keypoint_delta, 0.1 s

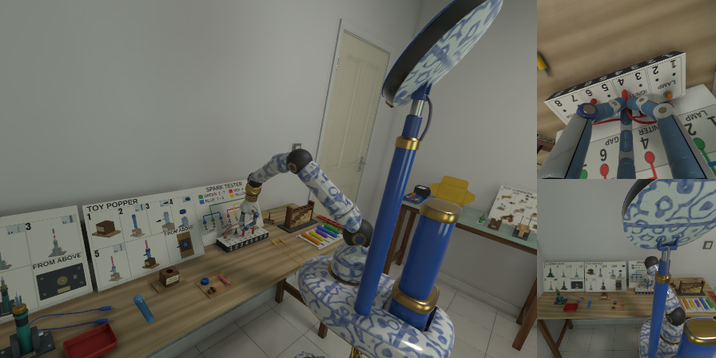R -41 625 1224, -11 99 1, -99 -11 6, 3, tips 0 -9 146, 8 5 146, -9 5 146. Base. Camera 711, 4 29 96, 99 -13 0

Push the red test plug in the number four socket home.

R500504500504500500495500500t500500501i500501501m500501501
